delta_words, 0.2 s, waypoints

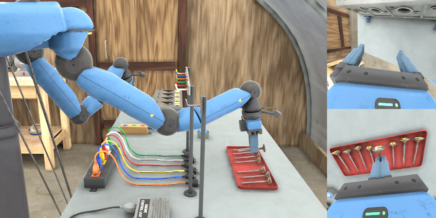R 338 492 1151, 13 99 -1, -5 0 -100, 4. L -170 438 1749, 19 84 50, -6 52 -85, 94. Base. Camera 580, 0 28 96, 100 0 0

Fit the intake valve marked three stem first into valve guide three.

R right 5 up 4 near 7 tipnear 3 cw 1 tipright 1 close 4 L right 0 B500500500
